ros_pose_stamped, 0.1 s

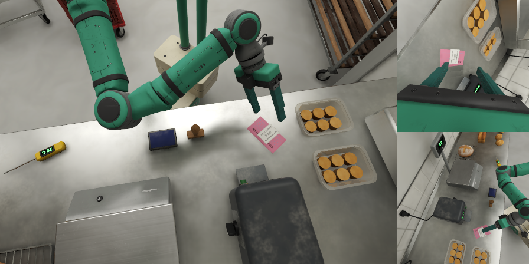R 35 663 1020, 13 63 -77, 16 75 64, 89. Camera 395 646 1617, -28 -20 -94, -58 81 0
pose: {position: {x: 0.0349, y: 0.6630, z: 1.0202}, orientation: {x: 0.100, y: 0.935, z: 0.338, w: 0.036}}
gripper: {position: 0.0895}

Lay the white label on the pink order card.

pose: {position: {x: 0.0346, y: 0.6617, z: 1.0320}, orientation: {x: 0.100, y: 0.936, z: 0.337, w: 0.037}}
